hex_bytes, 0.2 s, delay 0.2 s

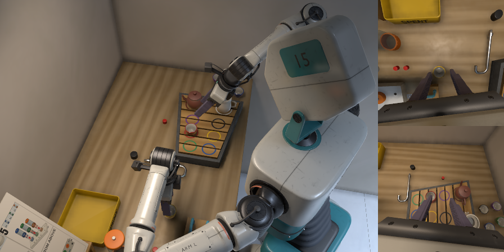R 41 999 896, -45 88 17, 36 1 93, 56. L -75 1089 556, 0 100 0, 9 0 100, 59. Base. Camera 1159, 0 78 63, 100 1 0

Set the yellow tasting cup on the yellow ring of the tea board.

6E79F57987FA6D78149047F87F180A8008008008A1800800800
